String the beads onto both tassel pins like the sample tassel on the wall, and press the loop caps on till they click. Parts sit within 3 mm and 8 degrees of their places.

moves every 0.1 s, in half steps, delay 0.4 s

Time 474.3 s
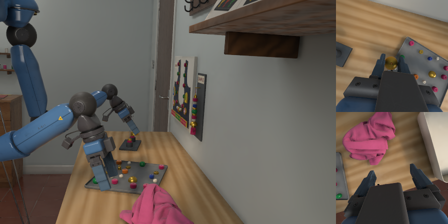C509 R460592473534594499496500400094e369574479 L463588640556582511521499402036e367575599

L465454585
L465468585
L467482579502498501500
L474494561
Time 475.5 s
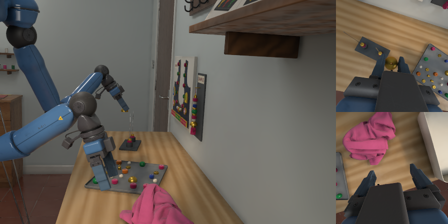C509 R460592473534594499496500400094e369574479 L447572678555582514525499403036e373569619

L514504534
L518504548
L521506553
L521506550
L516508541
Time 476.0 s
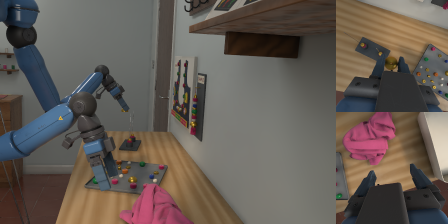C509 R460592473534594499496500400094e369574479 L449573680555582513524499403036e374568621

L510512523
L502516507
L500518500
L498522499
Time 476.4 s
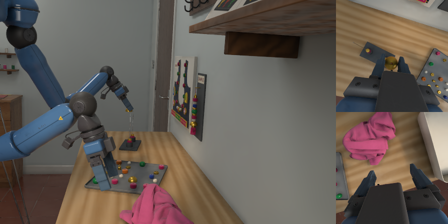C509 R460592473534594499496500400094e369574479 L453574692555582513524499403036e378564628

L500536500
L499552502
L500568500
L500576500
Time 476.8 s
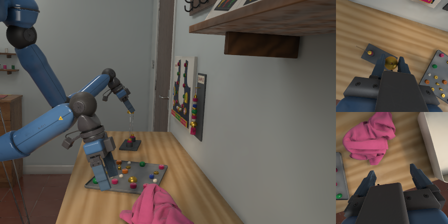C509 R460592473534594499496500400094e369574479 L454579693555582513525499403036e377564627

L498580499
L498580499
L498572499
L498562499
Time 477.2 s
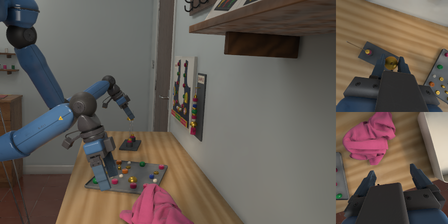C509 R460592473534594499496500400094e369574479 L454593693555582513524499403036e375567624

L500544500
L500526500500500500514
L500512500
hold
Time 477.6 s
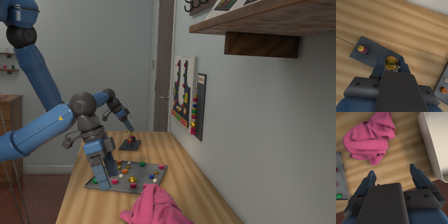C509 R460592473534594499496500400094e369574479 L454608693555582513525499403036e373568622

hold
hold
hold
L481496495
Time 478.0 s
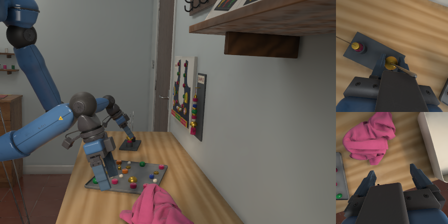C509 R460592473534594499496500400094e369574479 L454613693555582513524499403048e373568621

L460492489
L440488472
L437486454501502498500
L464492430
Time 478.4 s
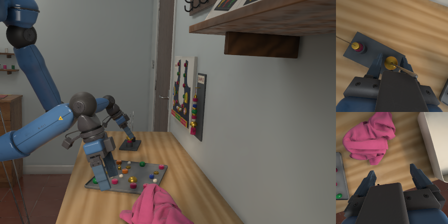C509 R460592473534594499496500400094e369574479 L451612692555582513525499403050e372569621

L500500408500504500500
L520506395499506502500
L524506396500506500500
L526506398500506500500
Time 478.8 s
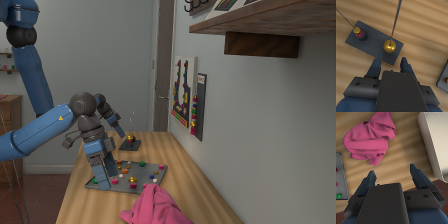C509 R460592473534594499496500400094e369574479 L442610680556582513524500403050e363574610

L525506399500506500500
L523506398500506500500
L523506398498506499500
L525504399498506499500
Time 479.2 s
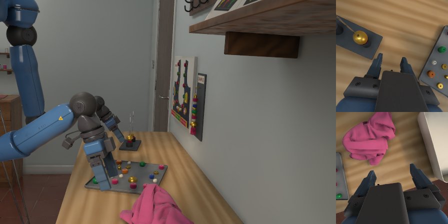C509 R460592473534594499496500400094e369574479 L446612660556582511520500402050e357577598

L526504398
L526506398500506500500
L525506399
L523506398498506499500
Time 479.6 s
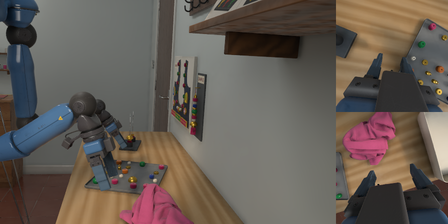C509 R460592473534594499496500400094e369574479 L452613635556582509516500401050e351578591

L523506398498506499500
L525506399500506500500
L525506399499506502500
L525504399497506500500
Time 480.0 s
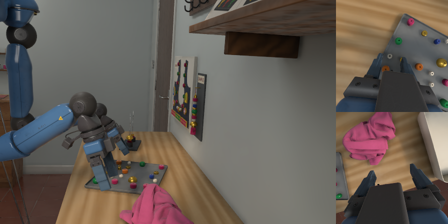C509 R460592473534594499496500400094e369574479 L458614612557582507512500401050e348578589

L525504399498506499500
L522506402500506500500
L520504411
L515502433500504500500
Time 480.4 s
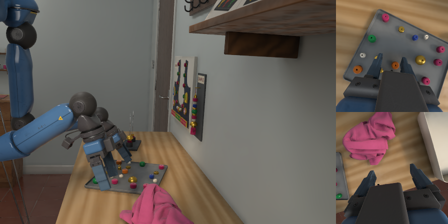C509 R460592473534594499496500400094e369574479 L463615590557582505508500400050e350578589

L511502455
L505502478
hold
L500498500
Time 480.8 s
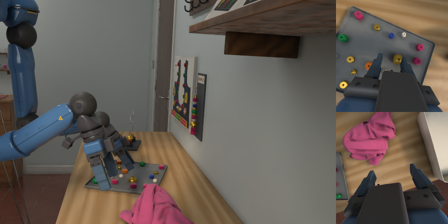C509 R460592473534594499496500400094e369574479 L467616574557582504506500400050e356578588

hold
L500500500
L508512499
L517524498
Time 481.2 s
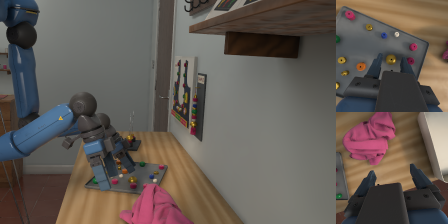C509 R460592473534594499496500400094e369574479 L468617571557582503505500400050e357578587

L514534498
L506540499
L503532500
L500520500498500499460
L500510500498500499460
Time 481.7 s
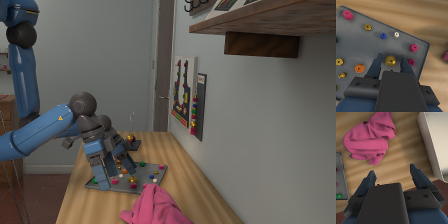C509 R460592473534594499496500400094e369574479 L470620571557582503505500400050e359577587

L498504499500500500460
L500502500
L500500500500500500460
hold
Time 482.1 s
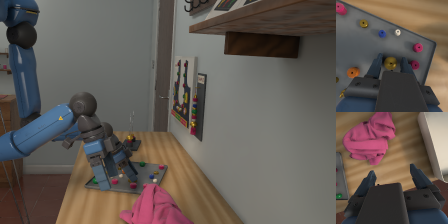C509 R460592473534594499496500400094e369574479 L470627571557582502505500400050e359577587

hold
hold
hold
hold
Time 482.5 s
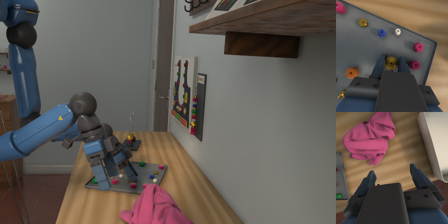C509 R460592473534594499496500400094e369574479 L470627571557582503505500400036e359577587

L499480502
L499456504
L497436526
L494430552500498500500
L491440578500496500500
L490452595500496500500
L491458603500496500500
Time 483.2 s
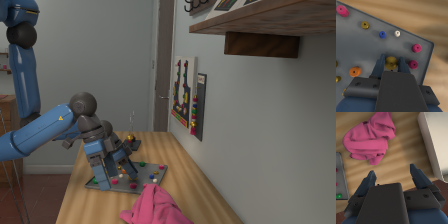C509 R460592473534594499496500400094e369574479 L470621572557582502505500400037e358577587

L490458605502494501500
L491458603502494501500
L491458603500494500500
L488460604
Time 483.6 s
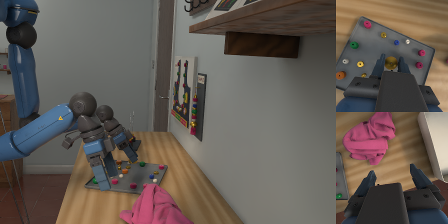C509 R460592473534594499496500400094e369574479 L468608589557582503507499400036e357578589

L488458604503496500500
L491458603502494501500
L491458603500494500500
L488458604500494500500
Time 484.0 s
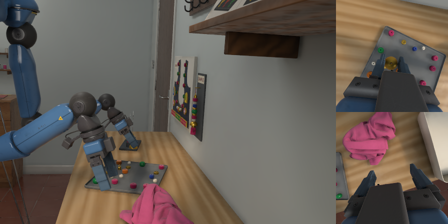C509 R460592473534594499496500400094e369574479 L466599612557582505511499401036e360577592

L488460604
L490458602502496501500
L490458602500494500500
L488458604500494500500
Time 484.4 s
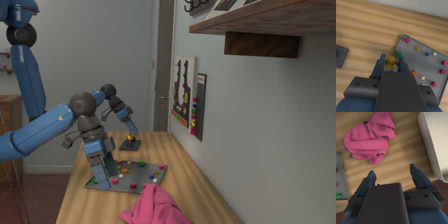C509 R460592473534594499496500400094e369574479 L464590635557582507514499401036e367575599

L490460605502494501500
L490462605
L490466605500496500500
L489476606501496498500
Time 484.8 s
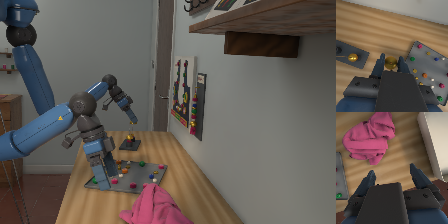C509 R460592473534594499496500400094e369574479 L461580661556582509518499402036e375571611

L489484609501496498500
L488492611500496500500
L488500611500496500500
L489504606
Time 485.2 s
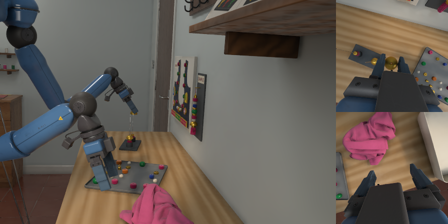C509 R460592473534594499496500400094e369574479 L459573684556582511521499402036e380564625

L489504596503496500500
L491500575
L494500549
L497500523
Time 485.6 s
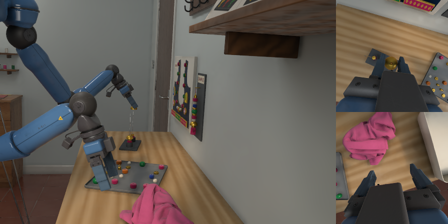C509 R460592473534594499496500400094e369574479 L457572706556582512523499403036e382554640

L501500506
hold
hold
hold
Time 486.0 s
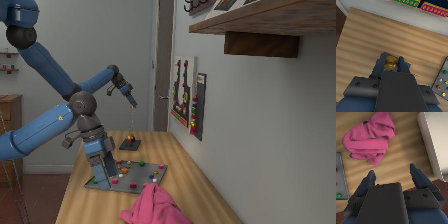C509 R460592473534594499496500400094e369574479 L455573721556582514524500403036e383548647

hold
L500512500
L500522500
L498524499
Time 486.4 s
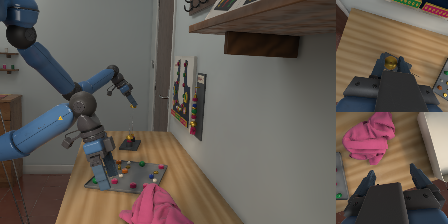C509 R460592473534594499496500400094e369574479 L455573721556582514524500403036e383548647

L498522499
L500534500
L500550500
L500566500
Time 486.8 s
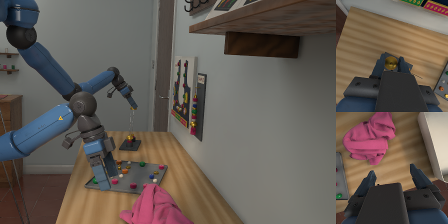C509 R460592473534594499496500400094e369574479 L455577720556582514524500403036e383549646

L500578500
L498582499
L498580499
L500574500
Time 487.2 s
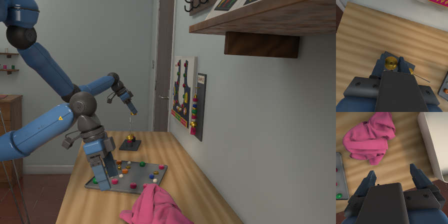C509 R460592473534594499496500400094e369574479 L455590721556582514524500403036e382551645

L500562500
L498544499
L497528500500500500514
L499512502
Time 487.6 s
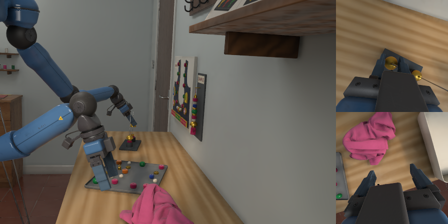C509 R460592473534594499496500400094e369574479 L455607720556582514524500403036e381552644

L500502500
hold
hold
hold
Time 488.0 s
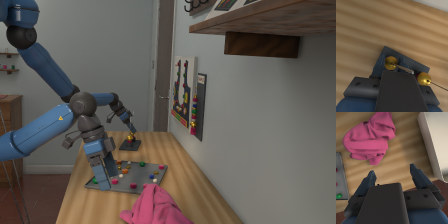C509 R460592473534594499496500400094e369574479 L455612721556582514524500403049e382551645

L481496495
L459490487500500500480
L439488471
L431486452
L456492424500502500500
